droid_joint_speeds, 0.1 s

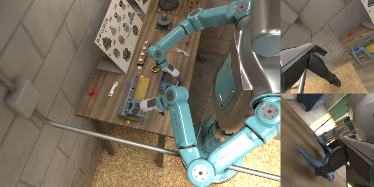R joints 41 34 -62 81 88 -91 -129, 339 -173 919, 7 20 -98, -95 32 0, 89, tips 15 -3 125, 21 101 125, 4 100 126. L joints 67 38 -65 123 42 -97 70, 451 135 1170, 0 0 -100, -100 0 0, 96, tips 15 12 123, 21 -106 124, 4 -106 125. Torso joints 481. Base. Camera 420 629 2256, 6 -48 -88, -100 -3 -5

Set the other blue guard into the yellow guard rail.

[0.08, 0.09, 0.29, 0.13, 0.20, 0.08, 0.88, 0.23, 0.000, 0.000, 0.000, 0.000, 0.000, 0.000, 0.000, 0.000, 0.000, 0.00, 0.00, 0.00, -0.01, 0.00, 0.01, 0.00, 0.00, 0.000, 0.000, 0.000, 0.000, 0.000, 0.000, 0.000, 0.000, 0.000, 0.000, 0.000, 0.000, 0.00]
